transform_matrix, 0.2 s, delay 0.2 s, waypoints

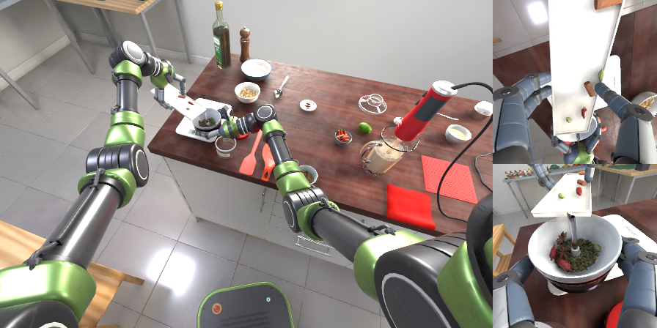R 733 42 59, 61 71 -35, 76 -65 0, 99, tips 0 -57 145, 12 59 147, -12 58 146. L 829 156 116, 11 -13 -99, 65 -75 17, 61, tips 0 38 145, 12 -40 146, -12 -40 146. Base. Head -9 56. Camera 108 -10 696, 55 -8 -83, -15 -99 0
right matrix: 0.227 0.759 0.610 0.733 0.269 -0.651 0.710 0.042 0.936 0.003 -0.352 0.059; gripper: 0.099; thumb: 0.000 -0.057 0.145; index: 0.012 0.059 0.147; middle: -0.012 0.058 0.146
left matrix: 0.756 0.646 0.108 0.829 0.655 -0.745 -0.125 0.156 0.000 0.166 -0.986 0.116; gripper: 0.061; thumb: 0.000 0.038 0.145; index: 0.012 -0.040 0.146; middle: -0.012 -0.040 0.146
base: 0.000 0.000 0.000
head: -0.149 0.979

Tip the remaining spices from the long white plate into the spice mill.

right matrix: 0.224 0.767 0.602 0.727 0.272 -0.642 0.717 0.043 0.936 0.003 -0.353 0.061; gripper: 0.084; thumb: 0.000 -0.029 0.145; index: 0.012 0.036 0.147; middle: -0.012 0.032 0.147
left matrix: 0.756 0.645 0.111 0.835 0.654 -0.746 -0.126 0.147 0.001 0.168 -0.986 0.116; gripper: 0.046; thumb: 0.000 0.019 0.142; index: 0.012 -0.024 0.144; middle: -0.012 -0.025 0.144
base: 0.001 0.000 0.000
